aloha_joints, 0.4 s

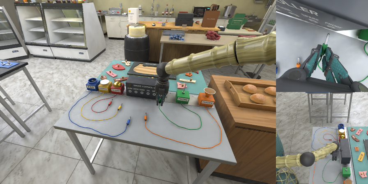R joints 119 13 49 93 -59 -59 58, 762 38 65, 0 -1 -100, 5 -100 1, 13. Torso joints 594. Camera 134 22 615, 76 20 -61, 26 -97 0
[2.075, 0.229, 0.858, 1.631, -1.034, -1.033, 1.013, 0.12, 0.594]

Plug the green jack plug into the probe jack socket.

[2.069, 0.224, 0.858, 1.610, -1.028, -1.039, 1.000, 0.00, 0.594]
